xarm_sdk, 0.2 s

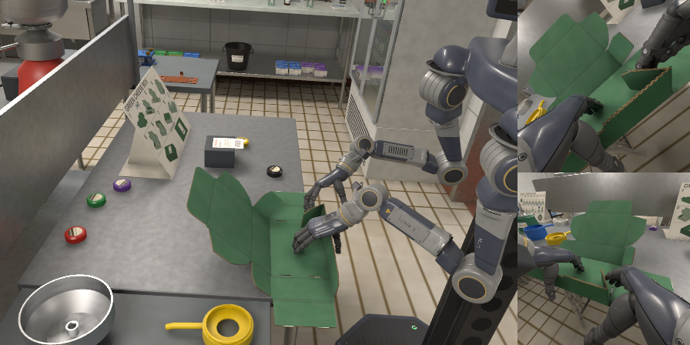R 364 -104 53, -4 61 -79, 99 10 2, 96, tips 15 -12 123, 22 107 123, 4 106 125, -13 107 121, -28 103 103. L 402 26 16, 2 0 -100, -100 8 -2, 96, tips 15 13 122, 21 -105 124, 4 -107 126, -13 -107 122, -28 -104 102. Base. Camera 588 966 840, 0 -85 -53, -100 -3 6
right.set_servo_cartesian([364.0, -104.2, 53.1, 178.3, -37.5, 96.8])
right.set_gripper_position(850)
right.move_thumb(14.9, -12.2, 122.7)
right.move_index(21.8, 107.0, 123.4)
right.move_middle(4.0, 106.4, 124.8)
right.move_ring(-12.6, 106.8, 121.3)
right.move_little(-27.7, 103.0, 103.0)
left.set_servo_cartesian([401.8, 26.1, 16.2, -179.1, -0.1, -94.7])
left.set_gripper_position(850)
left.move_thumb(15.3, 12.8, 122.2)
left.move_index(20.7, -105.3, 124.3)
left.move_middle(4.0, -106.8, 125.6)
left.move_ring(-12.5, -106.9, 121.6)
left.move_little(-28.1, -104.4, 102.2)
base.move(0.0, 0.0, 0.0)

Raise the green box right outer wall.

right.set_servo_cartesian([373.4, -145.7, 58.1, 182.2, -39.3, 91.8])
right.move_thumb(14.9, -12.1, 122.7)
right.move_index(21.6, 105.1, 124.0)
right.move_middle(4.0, 106.8, 124.6)
right.move_ring(-12.6, 106.9, 121.2)
right.move_little(-27.9, 104.5, 102.6)
left.set_servo_cartesian([396.1, 25.7, 2.0, -183.0, -0.4, -95.0])
left.set_gripper_position(781)
left.move_thumb(15.3, 10.8, 123.2)
left.move_index(20.7, -105.5, 124.6)
left.move_middle(6.0, -91.5, 128.8)
